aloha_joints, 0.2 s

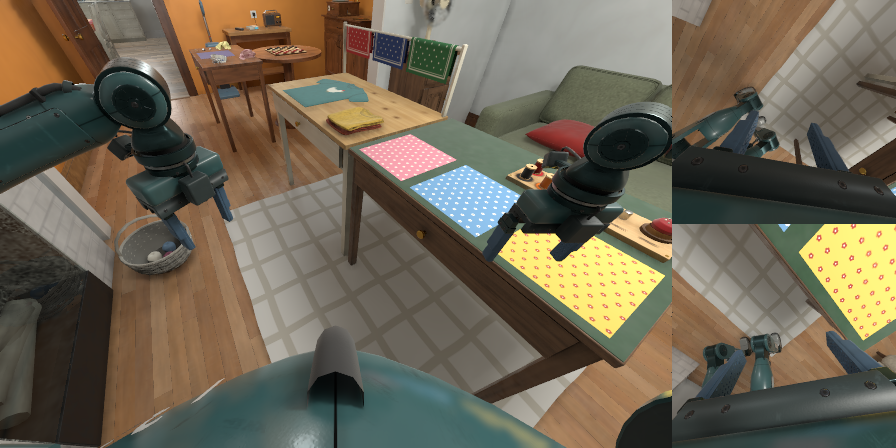R joints -28 119 22 121 109 -70 40, 369 -326 917, 0 0 -100, 0 -100 0, 110. L joints 85 54 -71 116 95 -105 120, 399 219 951, -1 0 -100, 85 -53 0, 68. Torso joints 316. Base. Head 0 45. Camera 111 0 1246, 71 0 -71, 0 -100 0
[1.490, 0.936, -1.243, 2.028, 1.650, -1.831, 2.102, 0.61, -0.486, 2.082, 0.386, 2.112, 1.894, -1.218, 0.703, 1.00, 0.316, 0.000, 0.000, 0.000, -0.001, 0.786]

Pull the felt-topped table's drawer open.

[1.489, 0.936, -1.243, 2.026, 1.649, -1.830, 2.100, 0.61, -0.488, 2.084, 0.387, 2.111, 1.895, -1.218, 0.703, 1.00, 0.316, 0.009, 0.021, -0.052, -0.002, 0.785]
